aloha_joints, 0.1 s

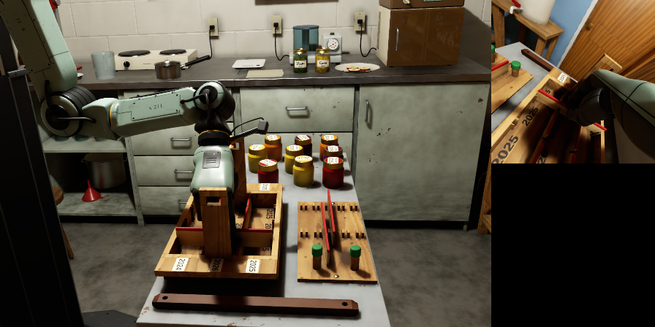R joints -12 7 94 -39 -92 81, 571 -28 68, 7 -3 -100, 31 -95 5, 0, tips 19 47 148, 30 64 150, 7 65 149, -13 52 67. Torso joints 749. Base. Camera 952 -715 531, -40 83 -38, 91 42 -5
[-0.210, 0.121, 1.635, -0.686, -1.605, 1.406, 0.00, 0.019, 0.047, 0.148, 0.030, 0.064, 0.150, 0.007, 0.065, 0.149, -0.013, 0.052, 0.067, 0.749, 0.000, 0.000, 0.000]

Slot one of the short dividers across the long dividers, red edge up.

[-0.210, 0.118, 1.607, -0.686, -1.580, 1.427, 0.00, 0.021, 0.071, 0.139, 0.027, 0.050, 0.145, 0.007, 0.054, 0.144, -0.013, 0.052, 0.067, 0.749, 0.000, 0.000, 0.000]
